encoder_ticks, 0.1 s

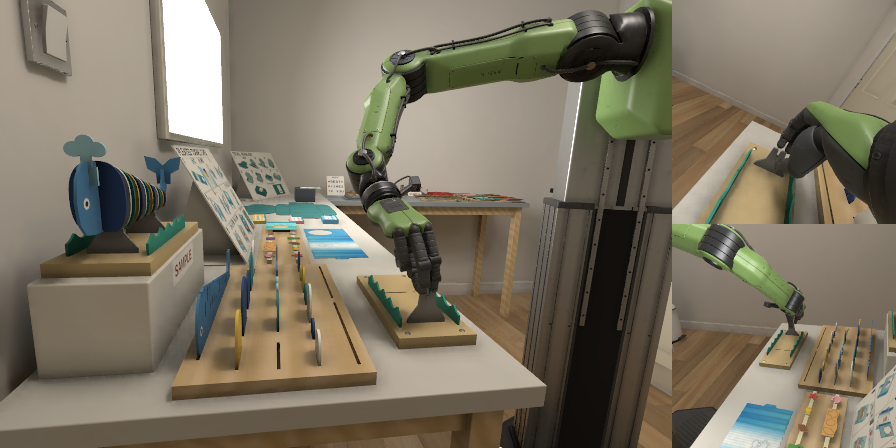R joints -44 83 87 29 76, 384 -442 74, 18 29 -94, 89 36 28, 15, tips 13 32 124, 21 62 125, 4 62 125, -10 40 66. Torso joints 731. Base. Camera 904 -457 250, -96 -22 -18, -23 97 3
1546,2998,3042,2383,2907,15,13,32,124,21,62,125,4,62,125,-10,40,66,731,0,0,2048

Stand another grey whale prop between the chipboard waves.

1545,2996,3042,2382,2905,15,13,32,124,21,62,125,4,62,125,-10,40,66,759,0,0,2048
